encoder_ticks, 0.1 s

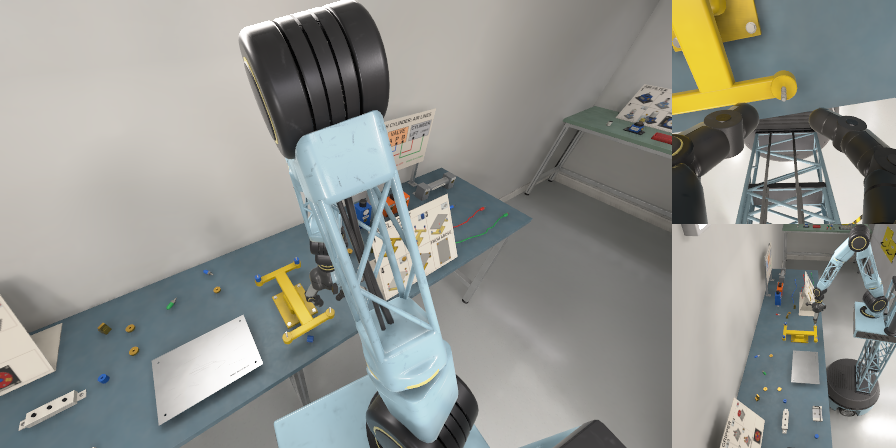R joints -23 24 -26 141 30 20 66, 463 -4 156, 0 0 -100, -8 -100 0, 41, tips 0 -33 176, 30 125 157, 0 32 178, -30 124 157. Torso joints 630. Base. Camera 17 170 928, 67 -30 -68, -40 -92 0
1785,2316,1751,3651,2387,2281,2794,41,0,-33,176,30,125,157,0,32,178,-30,124,157,630,0,0,2048

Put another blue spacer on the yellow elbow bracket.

1783,2314,1750,3654,2386,2279,2794,42,0,-33,176,30,125,157,0,32,178,-30,124,157,630,-5,0,2048
